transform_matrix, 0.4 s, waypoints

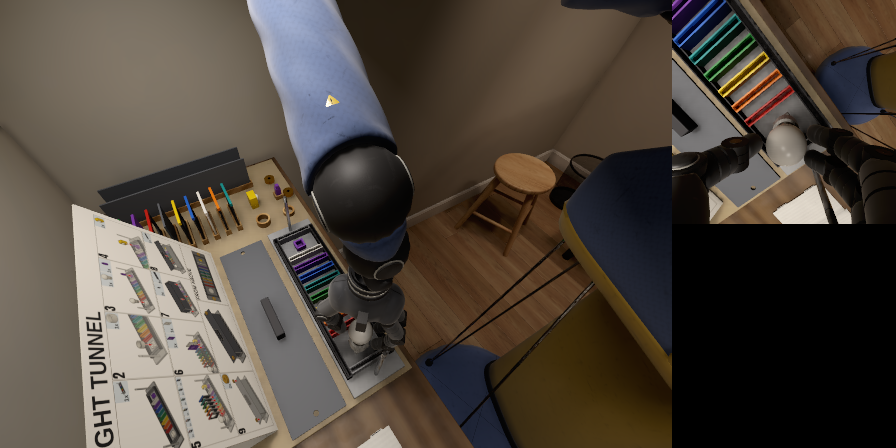R 477 -101 104, 1 1 -100, -94 34 0, 47, tips 0 -35 176, 15 34 178, -15 34 178. Base. Camera 549 94 663, -9 -62 -78, -99 13 1
matrix: -0.336 -0.942 0.007 0.477 -0.942 0.336 0.009 -0.101 -0.011 -0.003 -1.000 0.104; gripper: 0.047; thumb: 0.000 -0.035 0.176; index: 0.015 0.034 0.178; middle: -0.015 0.034 0.178
base: 0.000 0.000 0.000

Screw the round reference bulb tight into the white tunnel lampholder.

matrix: 0.406 -0.914 0.008 0.477 -0.914 -0.406 0.006 -0.099 -0.002 -0.010 -1.000 0.104
base: -0.001 0.000 0.000
